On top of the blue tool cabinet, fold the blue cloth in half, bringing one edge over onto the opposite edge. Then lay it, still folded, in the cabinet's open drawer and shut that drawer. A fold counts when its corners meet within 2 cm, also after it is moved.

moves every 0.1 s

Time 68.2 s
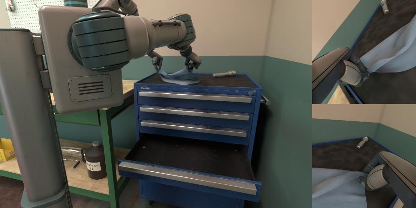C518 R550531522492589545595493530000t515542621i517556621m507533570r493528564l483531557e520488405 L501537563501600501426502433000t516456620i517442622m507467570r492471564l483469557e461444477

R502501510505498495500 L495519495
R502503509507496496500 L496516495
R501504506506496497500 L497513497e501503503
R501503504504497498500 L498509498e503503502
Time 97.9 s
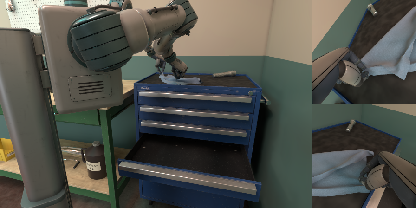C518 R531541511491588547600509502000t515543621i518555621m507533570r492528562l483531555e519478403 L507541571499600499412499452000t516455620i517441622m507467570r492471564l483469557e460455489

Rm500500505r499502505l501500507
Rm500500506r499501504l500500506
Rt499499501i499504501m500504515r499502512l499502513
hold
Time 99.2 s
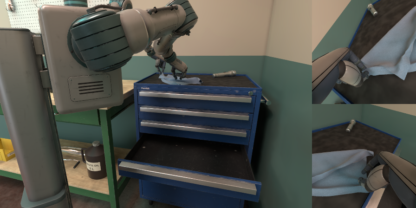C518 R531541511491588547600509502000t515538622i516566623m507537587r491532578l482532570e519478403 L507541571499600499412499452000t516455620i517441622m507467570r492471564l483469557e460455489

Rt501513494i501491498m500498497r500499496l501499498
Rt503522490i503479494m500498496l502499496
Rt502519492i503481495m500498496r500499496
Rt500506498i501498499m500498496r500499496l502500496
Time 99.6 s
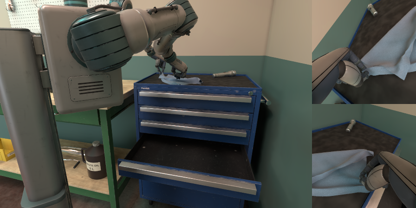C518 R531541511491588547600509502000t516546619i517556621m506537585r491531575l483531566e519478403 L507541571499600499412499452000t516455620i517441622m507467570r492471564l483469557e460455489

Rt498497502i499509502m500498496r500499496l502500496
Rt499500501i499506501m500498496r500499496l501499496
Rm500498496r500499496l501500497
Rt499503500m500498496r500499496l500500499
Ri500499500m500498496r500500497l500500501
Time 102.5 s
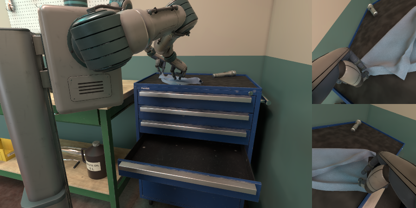C518 R530541511489591539599506514001t514534622i515564622m506536583r492531576l482532567e519478403 L507541571499600499412499452000t516455620i517441622m507467570r492471564l483469557e460455489

R497500502491485496500t500495500i500501500m500501504r499501502l500501502
R497500502491485496500l500501503
R498501502491486495500t501500500r500500501l500500502
R498502501492486496500m500500501e500507502
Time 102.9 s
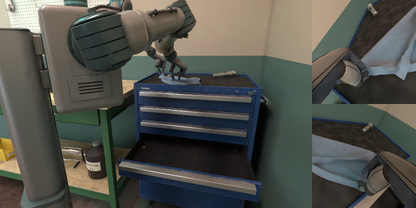C518 R529541511489596524594502535006t514530622i515565622m506537587r491532578l482532570e518480404 L507541571499600499412499452000t516455620i517441622m507467570r492471564l483469557e460455489

R498502501493487497500
R498505501495491497500
R497508501497495498500
R498510500
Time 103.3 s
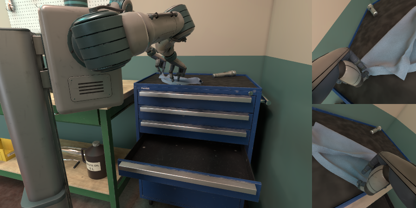C518 R528544511490598515588502547006t514530622i515565622m506537587r491531579l481532570e518482405 L507541571499600499412499452000t516455620i517441622m507467570r492471564l483469557e460455489

R500511500
R500508500500500500500
hold
hold
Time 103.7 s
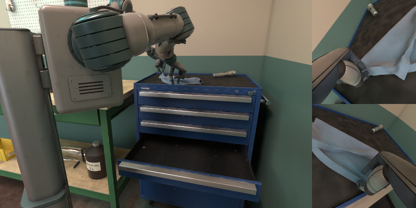C518 R528547511490598514588502548006t514530622i515565622m506537587r491531579l481532570e518484405 L507541571499600499412499452000t516455620i517441622m507467570r492471564l483469557e460455489

R500500500
hold
R500501500
R500503500
R500504500
R500504500
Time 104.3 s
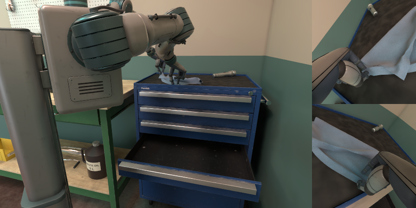C518 R528548511490598514588502548006t514530622i515565622m506537587r491531579l481532570e517484406 L507541571499600499412499452000t516455620i517441622m507467570r492471564l483469557e460455489

R500504500t501507498i500496499m500499499r500500499l501500500
R500505500t502518494i502485496m500498496r500499496l501500497
Rt503526489i504476492l502499496
Rt503521490i504479492m500498496r500499496
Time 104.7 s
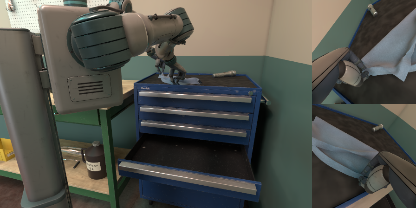C518 R528548511490598515588502548000t516541618i517556620m506535584r491531576l482532568e517484406 L507541571499600499412499452000t516455620i517441622m507467570r492471564l483469557e460455489

R499504500t502515492i503485494m500498496r500499496l502500496
Rt502514493i502486495m500498496r500499496l502500496
Rt501512495i500488496m500499496r500499496
Rt500510496i500490497m500499496r500499496l501499496
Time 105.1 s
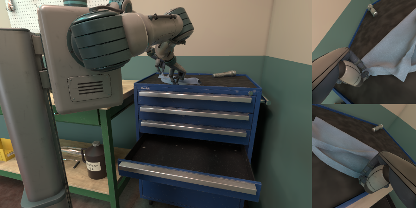C518 R528548511490598515588501548000t517542618i518555621m506533580r491530572l484531563e517484406 L506541571499600499412499452000t516455620i517441622m507467570r492471564l483469557e460455489

Rt500506498i500494498m500499496r500499496l500499496
Rt500507499m500499496r500499496
Rt500505500i500498499m501499496r500499496l500500498
Rt500502501i500499500m501499496r500500496l500501499
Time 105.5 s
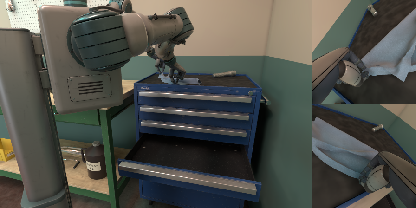C518 R528548511490598515588501548000t516542619i517556621m506533576r492528569l484530559e517484406 L506541571499600499412499452000t516455620i517441622m507467570r492471564l483469557e460455489

Rt500500501i500501500m500500497l500501501
Rt499498501m500501501r500501499l500501503
Rt499498501i499501500m500501504r500501502l500500505
R501505500t499498502i499502501m500501506r500501504l500500506
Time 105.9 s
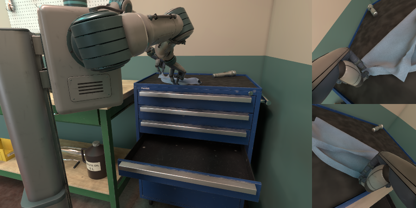C518 R528548511490598515588501548000t516542620i517558621m507533575r492529568l483531560e517484406 L506541571499600499412499452000t516455620i517441622m507467570r492471564l483469557e460455489

Rt499497502m500501506r500501504l500500506
Rt500503500i501497500r500501503l500501505
Rt500512495i502486495m500501502r500500499l500500502
Rt502521489i504476490m500500498r500499496l501500498
Rt502524488i505474489m500499496l501500496
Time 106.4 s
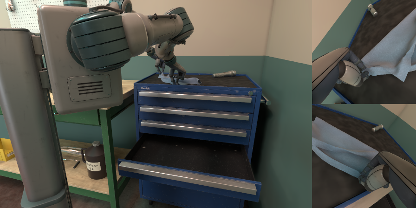C518 R528548511490598515588502548000t517543620i517557621m507534578r492530572l483531564e517484406 L506541571499600499412499452000t516455620i517441622m507467570r492471564l483469557e460455489

Rm500499496r500499496l501500496
Rm500499496r500499496l501500496
Rt502524488i505473488m500499496r500499496l501500497
Rm500499496r500500496l501500497
Rm500499496r500500496
Rl500500499
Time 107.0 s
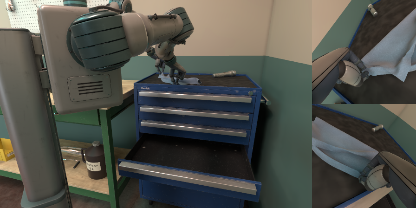C518 R528548511490598515588502548000t517544620i517557621m507532571r492529565l483531557e517484406 L506541571499600499412499452000t516455620i517441622m507467570r492471564l483469557e460455489

hold
Rr499500498
hold
hold
R500504500
R500505500
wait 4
R501493501501501503500
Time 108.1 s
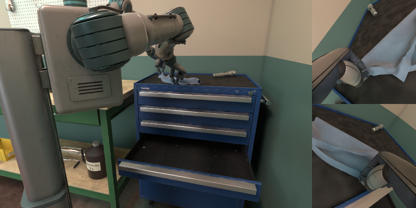C518 R528548510490598515588502548000t517544620i517557621m507532570r492528564l483531557e518484405 L506541571499600499412499452000t516455620i517441622m507467570r492471564l483469557e460455489

R501485500502502505500
R502482500503502505500t502521490i504476490
R500483499503501504500t500513494i502484494l501500500
R500490499501501503500t500510496i502487496
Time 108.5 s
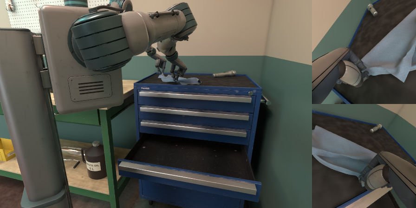C518 R528542511484597518589506546000t516544620i516558621m507532570r492528564l483531556e519481403 L507541571499600499412499452000t516455620i517441622m507467570r492471564l483469557e460455489

Ri502487496
R500500501500500500500
hold
hold
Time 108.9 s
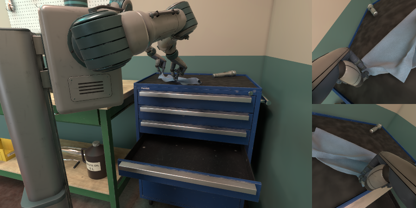C518 R528541511483597519589507545000t516544621i516558621m507532570r492528564l483531556e519480403 L507541571499600499412499452000t516455620i517441622m507467570r492471564l483469557e460455489

R500491499501500498500 L498491499501500499500
R500482498502500496500e502490496 L497482498501499497500
R500471497503500494500e502484493 L495471496502499496500
R499462497504499492500e500477491 L494461495503499495500
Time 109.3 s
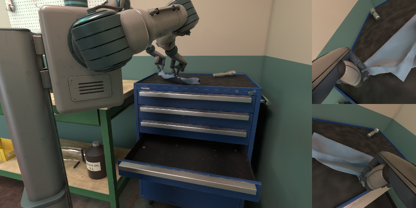C518 R528533510488597521589501545000t516544621i516558621m507532570r492528564l483531556e520476401 L506534570502600501413503452000t516455620i517441622m507467570r492471564l483469557e457450487

R500456496504499490500e498474490 L492455494503499494500
R499453496504500489500e496474490 L491452494503499493500
R500451496504500489500e495474490 L491451494503499493500
R501452496505499490500e495475489 L491452493503498493500
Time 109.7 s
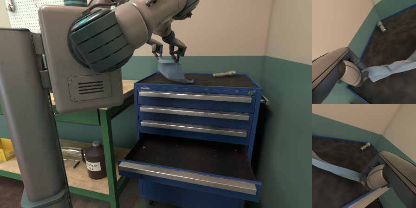C518 R529513509503596528588484545000t516544621i516558621m507532570r492528564l483531556e519465397 L503514568512599507414514451000t516455620i517441622m507467570r492471564l483469557e449439479

R501453497505498492500e497479487 L491452492504497493500
R502453496505498494500e499483487 L490453491504496493500
R503453496506498496500e499484487 L490453490504496493500
R503453496506498496500e499485487 L489454490505495493500e494486469
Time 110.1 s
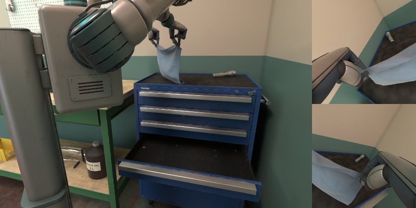C518 R530492507511592536584472546000t516544621i516558621m507532570r492528564l483531556e518456392 L499493564522597514419526447000t516455620i517441622m507467570r492471564l483469557e442431468

R502455497506497495500e499486488 L488454490505495492500e505489465
R502458496506497495500e500488488 L488456489503496493500e510492467
R502463496507497497500 L487462488498498497500e513497475
R502469496506497499500 L487470489494500501500e514501485
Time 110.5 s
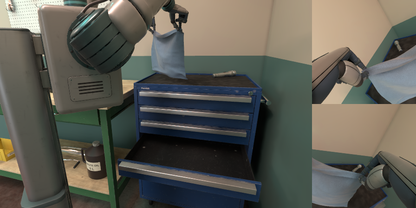C518 R530474506514588546580463546000t516544621i516558621m507532570r492528564l483531556e518451386 L494474559529594519425535444000t516455620i517441622m507467570r492471564l483469557e446427455

R501478497505498500500 L489478491493500502500e513503492
R501487499504499500500 L492487494494500502500e509502497
R501494500 L496494497e505501500
R500498500
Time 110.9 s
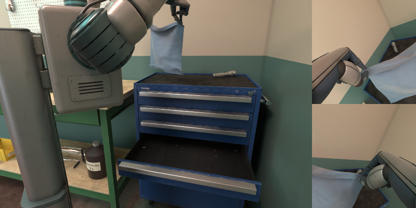C518 R531467505513585551579460546000t516544621i516558621m507532570r492528564l483531556e519450383 L490467555527595512424529442000t516455620i517441622m507467570r492471564l483469557e450428452

hold
hold
hold
hold
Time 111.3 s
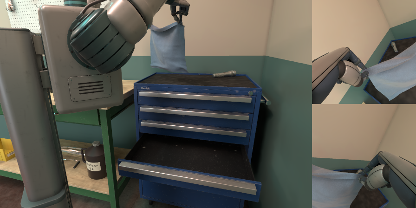C518 R531467505513585551579460546000t516544621i516558621m507532570r492528564l483531556e519450383 L490467555527595512424529441000t516455620i517441622m507467570r492471564l483469557e450428452

hold
hold
hold
hold
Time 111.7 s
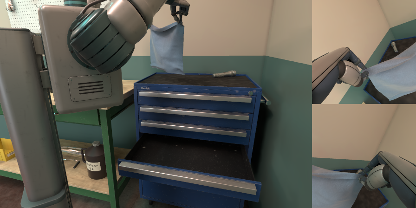C518 R531467505513585551579460546000t516544621i516558621m507532570r492528564l483531556e519450383 L490467555527595512424529441000t516455620i517441622m507467570r492471564l483469557e450428452

hold
hold
hold
hold
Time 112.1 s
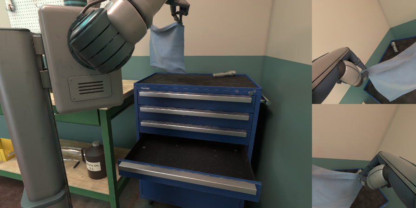C518 R531467505513585551579460546000t516544621i516558621m507532570r492528564l483531556e519450383 L490467555527595512424529441000t516455620i517441622m507467570r492471564l483469557e450428452

hold
hold
hold
hold
